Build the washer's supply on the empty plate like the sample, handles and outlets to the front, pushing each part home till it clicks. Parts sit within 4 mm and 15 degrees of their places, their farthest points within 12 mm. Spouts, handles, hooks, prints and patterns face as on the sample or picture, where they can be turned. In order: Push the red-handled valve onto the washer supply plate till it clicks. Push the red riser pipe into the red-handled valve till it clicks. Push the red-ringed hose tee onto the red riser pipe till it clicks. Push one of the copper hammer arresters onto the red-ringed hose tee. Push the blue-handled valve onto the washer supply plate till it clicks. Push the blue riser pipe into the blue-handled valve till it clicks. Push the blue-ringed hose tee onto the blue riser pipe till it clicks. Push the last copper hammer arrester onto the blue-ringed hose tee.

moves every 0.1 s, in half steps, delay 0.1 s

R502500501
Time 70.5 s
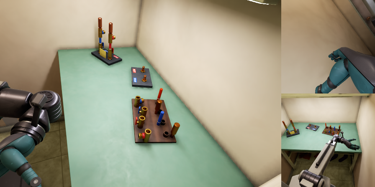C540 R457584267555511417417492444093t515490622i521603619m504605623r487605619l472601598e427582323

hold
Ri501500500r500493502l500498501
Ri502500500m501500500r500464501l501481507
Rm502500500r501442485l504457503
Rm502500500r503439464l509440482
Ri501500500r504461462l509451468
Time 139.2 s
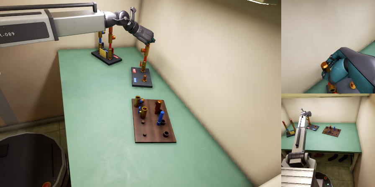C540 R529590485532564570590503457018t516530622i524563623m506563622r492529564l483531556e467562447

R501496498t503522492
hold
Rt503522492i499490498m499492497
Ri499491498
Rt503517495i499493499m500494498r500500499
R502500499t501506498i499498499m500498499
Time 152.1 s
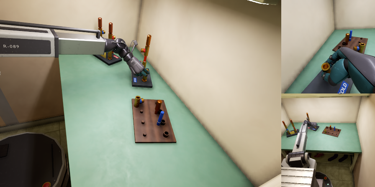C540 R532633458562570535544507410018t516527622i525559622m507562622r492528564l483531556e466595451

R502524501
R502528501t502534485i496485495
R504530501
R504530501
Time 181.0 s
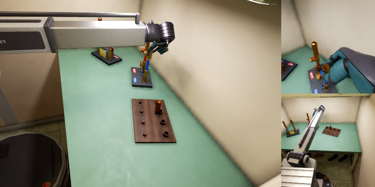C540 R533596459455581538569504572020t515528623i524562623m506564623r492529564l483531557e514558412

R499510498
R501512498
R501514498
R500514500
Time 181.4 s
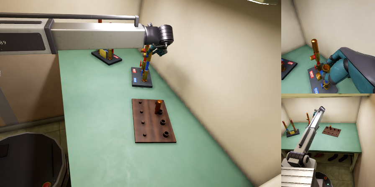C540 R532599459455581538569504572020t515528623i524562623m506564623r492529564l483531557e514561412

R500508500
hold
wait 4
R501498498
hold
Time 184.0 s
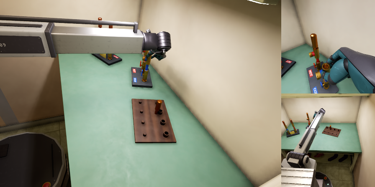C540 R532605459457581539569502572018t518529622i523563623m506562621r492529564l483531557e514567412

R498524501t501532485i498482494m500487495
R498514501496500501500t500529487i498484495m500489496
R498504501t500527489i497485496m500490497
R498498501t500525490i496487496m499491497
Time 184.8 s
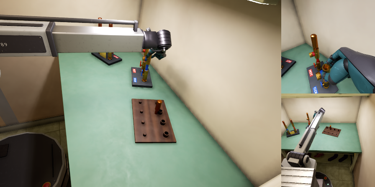C540 R532604459456582537569504572019t516529623i523563623m505563622r492529564l483531557e513565412

Ri498489497
Rt503523492i498490498
R498496499t502518494i499493498m500494497
R498498499t501506498i500497499m500498499r500500499
R500500500t500499500i501500500m499500500r500500501
R500500500i500501500m500501500r499500500
R498502499m500501500r500500499
Rt500500499i499501500m500501500r500500499
R500500500t500497499i500503500m500503500
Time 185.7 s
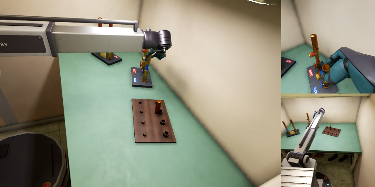C540 R532604459456582537569504572023t516526623i525564623m506564622r492529565l483531557e513565412

R500498500t500494499i500511500m500508500r500500503l500500504
Rt500494500i500512500m501513501r500499505
Rt500493500i499511500m501512501r499501509l500500509
Ri499505499l500499507
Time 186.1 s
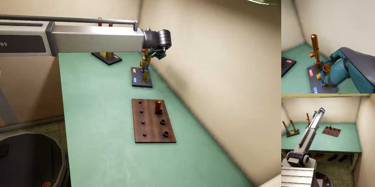C540 R532603459456582537569504572039t516521622i524574624m506574623r492528568l483531560e513565412

Rt499498500m500502500l500501507
Rr500501503l500501506
R501490498500502500500m500499500r500501503l500502504
R501470496500506500500m500499500r500501502
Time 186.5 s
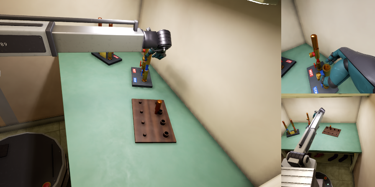C540 R532604459456582537569504572046t515517622i523577623m506578623r492530575l482531567e513565412

R501460490501514502500l500501502
R502464478503524503500
R502476465506532502500
R503488455506536502500
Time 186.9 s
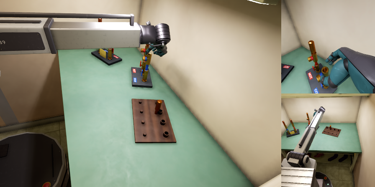C540 R532596456461580545578504562045t515518622i523577623m506577623r492531578l482532570e509559409

R504496449504538501500
R505504445504538501500
R506510443506536502500
R505514441506536502500
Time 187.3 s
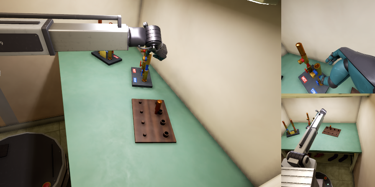C540 R534595445475578557593503537045t515518622i523577623m506577623r492531578l482532570e499560400

R505516441504538501500
R505520441504538501500
R505522441504536499500
R505524439504536499500
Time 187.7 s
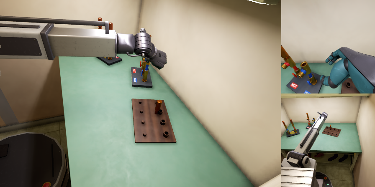C540 R535599434489576565599503513045t515518622i523577623m506577623r492531578l482532570e489564391

R505526439504538499500
R505528441504538499500
R505528441502536499500
R505528441503536497500
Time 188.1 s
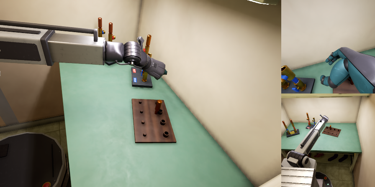C540 R537605418511573568598502481045t515518622i523577623m506577623r492531578l482532570e480570385

R506530443503538497500
R505530445503538497500
R505532445503536497500
R505532447503536497500
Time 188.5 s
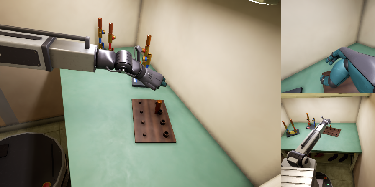C540 R539611405532570564589501454045t515518622i523577623m506577623r492531578l482532570e473577382

R504532449503538497500
R505532454503538497500
R504532457502538499500
R504530466501536498500
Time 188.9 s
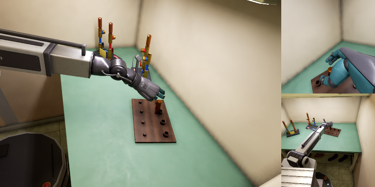C540 R540618394551567555573501432045t515518622i523577623m506577623r492531578l482532570e468584381

R503524476501530496500
R504518487501524498500
R502510494498518499500
R502504499
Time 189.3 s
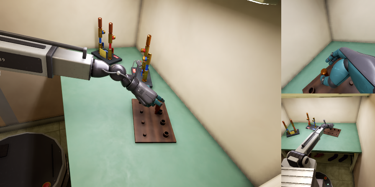C540 R541622388562565544557500418045t515518622i523577623m506577623r492531578l482532570e467589385

R502502501500502500500
hold
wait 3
R502504501
hold
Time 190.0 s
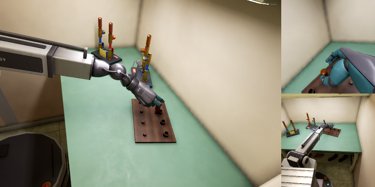C540 R541622388563565542555500417045t515518622i523577623m506577623r492531578l482532570e467590386

hold
R500500500
hold
R502502501
R513514506
R522528510
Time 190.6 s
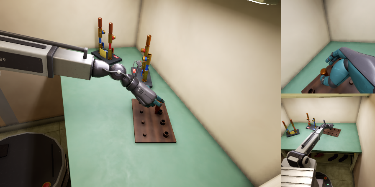C540 R541623389563565542555500417045t515518622i523577623m506577623r492531578l482532570e468590386

R520538510
R512540508
R507534504
R504526501
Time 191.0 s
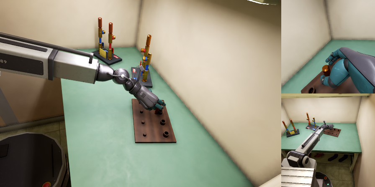C540 R545630391563565542555500417045t515518622i523577623m506577623r492531578l482532570e471596388

R502514501
hold
hold
Rt500502500i500498500m500498500
Rt500505500i500495500m500494500
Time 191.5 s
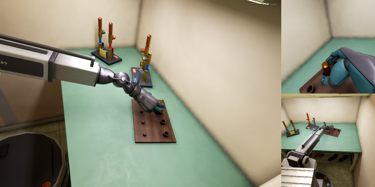C540 R545634391563565542555500417045t515518622i523577623m506577623r492531578l482532570e472599388

Rt500505500
Rt500505500i500496500m500494500
Rt500505500i500496500m500494500
Rt500505500i500496500m500494500
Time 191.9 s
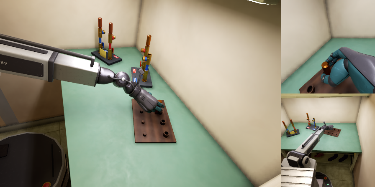C540 R545634391563565542555500417033t515523622i523572623m506570623r492531578l482532570e472599388

Rt500505500i500496500m500494500
Rt500505500i500496500m500494500
Rt500506499i500496500m500494499
Rt500501499i500496500m500499499
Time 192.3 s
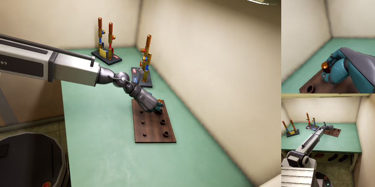C540 R545634391563565542555500417023t515528623i523567623m506564624r492531578l482532570e472599388

Ri500496500m500500499
Ri500496499
Ri500495499
Rt500505499i500499500m500498499
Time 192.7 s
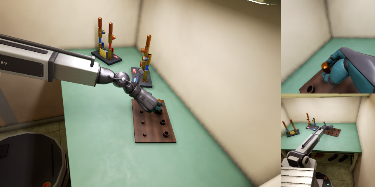C540 R545634391563565542555500417022t515527622i524563623m507565623r492531578l482532570e472599388

Rt501512497i500497500m500495499r500499497l501499498
Rt502518494i499494498m499492497r500499496l501499496
Rt502518494i499492498r500499496l502499496
Ri498491498m499491497r500499496l502499496
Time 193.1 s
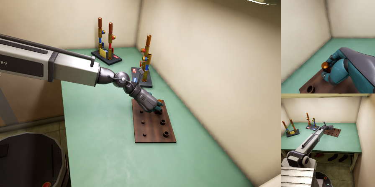C540 R545634391563565542555500417019t515529622i524563623m506564623r492530576l482531567e472599388

Rr500499496l502500496
Rr500499496l501499496
Rr500499496l501499496
R501498498r500499496l500499496
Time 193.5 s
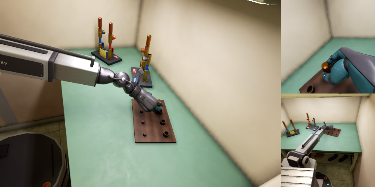C540 R545634391563565542555500417019t515529622i523562623m506563623r492529572l484530562e472599388

R501480498
R501458504500498500500r500499496
R498440522500492500500
R497432541500484500500r500500496l500501499
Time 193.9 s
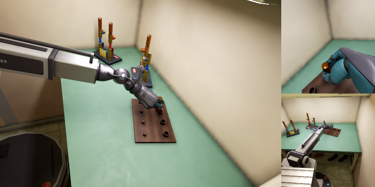C540 R545627392563565543557500417019t515529622i523562623m506563623r492528568l484530559e472595388

R494430557500482500500
R493432569500482500500
R492434573500482500500
R491436574500484500500r500501498l501500500
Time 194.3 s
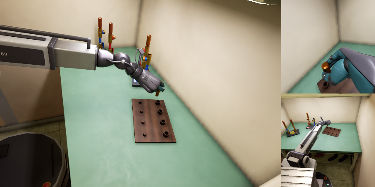C540 R543612405556565550567500426019t515529622i523562623m506563623r492528566l483531557e470582393

R492438577500484500500
R492440579500482500500
R492440577500482500500
R491442576502482501500
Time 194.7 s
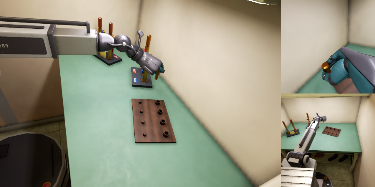C540 R540598423549566557576500435019t515529622i523562623m506563623r492529565l484531557e469570403

R490442578502482501500
R492444579500482500500
R493450575500482500500
R493456569500482500500
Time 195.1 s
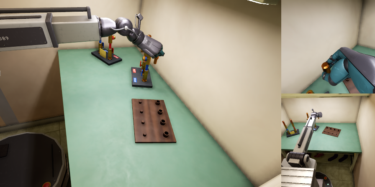C540 R538586441541566563584500445019t515529622i523562623m506563623r492529565l484531557e469560413

R495470555500484500500
R498484535500486500500
R499494516502490501500
hold
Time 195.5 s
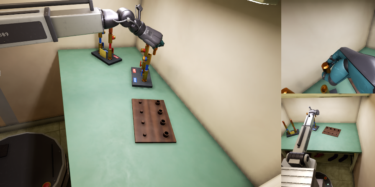C540 R536580451534567567589500455019t515529622i523562623m506563623r492529565l484531557e471553419

R501500498500500500500
hold
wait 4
R502498499
hold
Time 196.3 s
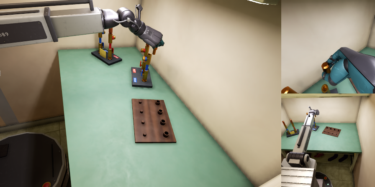C540 R536580452533566567590500456019t515529622i523562623m506563623r492529565l484531557e471553419

hold
hold
R493502509
R486506521
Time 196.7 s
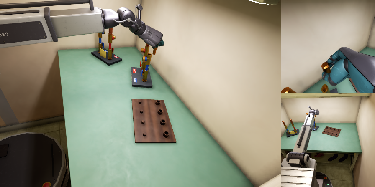C540 R536580452533566567590500456019t515529622i523562623m506563623r492529565l484531557e471553419

R482510526499498502500
R485512523501498502500
R489512518
R493512510
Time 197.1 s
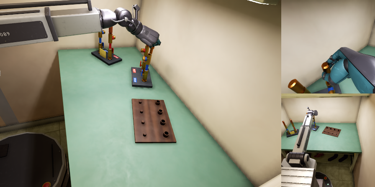C540 R532582457532566568590501456019t515529622i523562623m506563623r492529565l484531557e468555423

R497512503
R500510500
R502512499
R502514499
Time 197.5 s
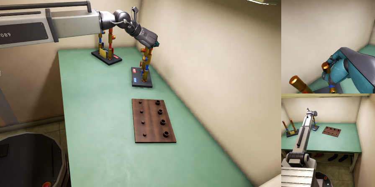C540 R532585458532566568590501456019t515529622i523562623m506563623r492529565l484531557e467557424

Rt501517494i499493498m500491496r499500498
R501502498
hold
hold
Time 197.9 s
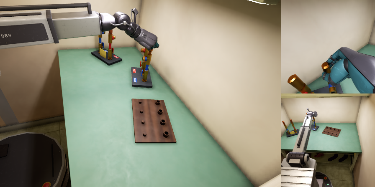C540 R532586458532566568590501456019t515529622i523562623m506563623r492529565l483531556e467558424

R502508501t501521493i499491498m500489496l500500501
R502514501t503530487i498486496m499484493
R502514501498500501500t504532485i498484495m499483492
R502512499t504533485
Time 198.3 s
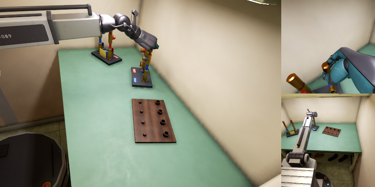C540 R532588458532567567590501456018t514529622i523561623m506563623r492529564l483530557e467560424

R501510498m499483492
R501508498
R502512501
R502518501
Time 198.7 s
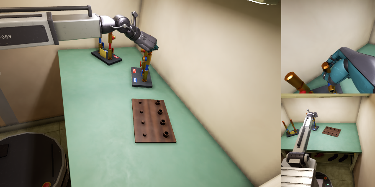C540 R532590458532567567590501456018t515529622i523561623m506563623r492529564l483530557e467561424

R502524501
R504528501
R504532501
R504536501
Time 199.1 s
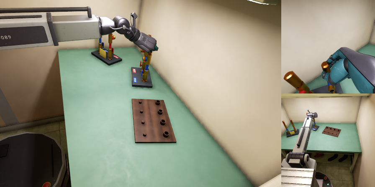C540 R531590458532566567590500457018t517530622i524562623m507562622r492529564l483530557e467562424

hold
hold
R503524503t501530486m499485493
R503514503t500527489i497486496m499486494
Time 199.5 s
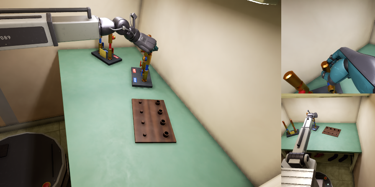C540 R531591458533566568590500457018t518530622i524562623m507563622r492529564l483530557e467563424

R503506503t500525490i498488497m498488495
R503500503t500523491
R502498501t501522492i498489497m499489496
R502496501t502522492i498490497m500490496
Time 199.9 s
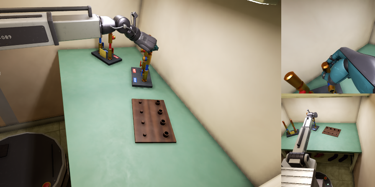C540 R532590458532567567590501457018t516529622i524561623m506563622r492529564l483530557e467561424

Rt502521492
Ri498491498
Rt503521493
Rt503520493
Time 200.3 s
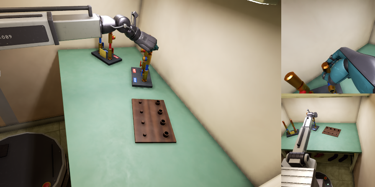C540 R532590458531567567590501456019t515529622i524562623m507563623r492529564l483530557e467561425

Rm499491497
R501496498i499492498
R501494498t504521493
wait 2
R501498498t504516495i499494498m500493497
Rt501505498i500498499m500498499r500500499l501500500
R500500500t500499500i500501500m500501500r500500499l500500499
